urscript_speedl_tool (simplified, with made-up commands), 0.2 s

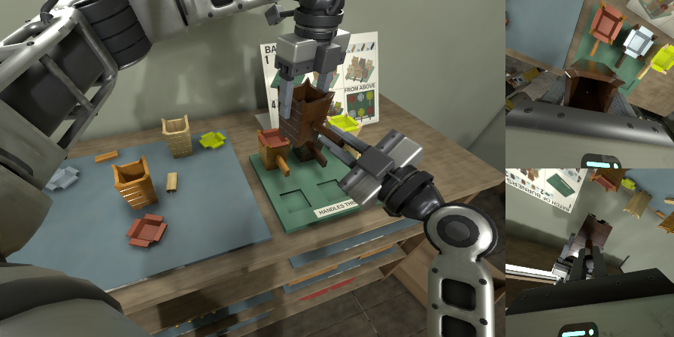R 137 246 322, -51 0 86, -66 64 -40, 13. L 94 225 395, -1 100 0, 86 1 51, 71. Base. Head 26 45. Camera 1339, 0 71 71, 100 0 0

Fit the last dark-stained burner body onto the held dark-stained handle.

right: speedl(in_tool([0.000, 0.000, 0.000, 0.00, 0.00, 0.00]), a=5)
right: rq_move(255)
left: speedl(in_tool([0.000, 0.000, 0.000, 0.00, 0.00, 0.00]), a=5)
left: rq_move(114)
set_base([0.000, 0.000, 0.00])
set_head([0.00, 0.00])
